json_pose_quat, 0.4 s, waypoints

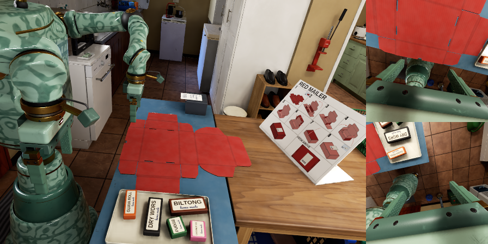R 312 -477 268, 0 0 -100, 0 -100 0, 110. L 411 -28 167, 0 0 -100, 0 -100 0, 110. Base. Camera 522 -878 628, 8 86 -50, 99 -2 12
{"right": {"position": [0.312, -0.477, 0.268], "rotation": [0.000, 1.000, -0.001, 0.000], "gripper": 0.110}, "left": {"position": [0.411, -0.028, 0.167], "rotation": [0.000, -1.000, 0.000, 0.000], "gripper": 0.110}, "base": [0.000, 0.000, 0.000]}

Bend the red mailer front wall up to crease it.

{"left": {"position": [0.458, -0.008, 0.147], "gripper": 0.105}}
